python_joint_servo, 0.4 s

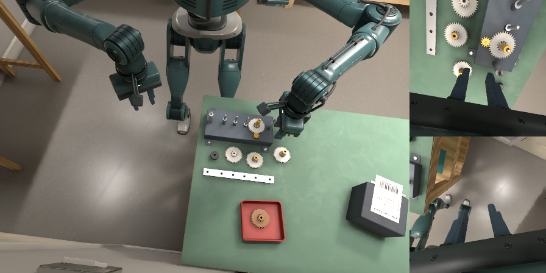R joints 98 41 -86 101 -83 98 -148, 460 -172 162, 1 0 -100, 48 -88 1, 37. L joints 96 45 -93 93 94 -91 -47, 498 225 110, 0 0 -100, -100 8 0, 29. Torso joints 366. Base. Camera 820 -14 735, -42 3 -91, -3 100 5
right.servo_j([1.706, 0.722, -1.500, 1.760, -1.450, 1.707, -2.591])
right.gripper.move(0.037)
left.servo_j([1.674, 0.784, -1.630, 1.622, 1.643, -1.580, -0.814])
left.gripper.move(0.029)
torso.move(0.366)
base.move(0.000, 0.000, 0.000)

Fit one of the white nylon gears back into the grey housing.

left.servo_j([1.572, 0.773, -1.650, 1.430, 1.578, -1.493, -0.994])
